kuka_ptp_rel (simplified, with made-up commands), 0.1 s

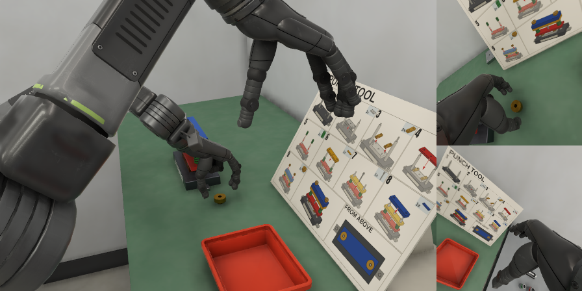R joints 130 31 -74 57 -101 98 -155, 615 -249 327, 0 0 -100, 100 0 0, 96, tips 15 -12 123, 21 106 124, 4 106 125, -13 107 122, -28 104 102. L joints 122 25 -109 95 72 -75 88, 593 92 39, 0 0 -100, -97 -26 0, 58, tips 16 -13 124, 24 -86 125, 6 -88 125, -10 -40 65, -21 -40 58. Torso joints 182. Base. Camera 423 -657 483, 21 89 -40, 96 -26 -7

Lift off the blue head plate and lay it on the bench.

L: PTP_REL {A1 1.92, A2 0.00, A3 0.89, A4 -1.37, A5 2.26, A6 -1.10, A7 -2.28}
L: GRIP(66.1)
L: SET_index({index_x 0.0, index_y -0.1, index_z -0.9})
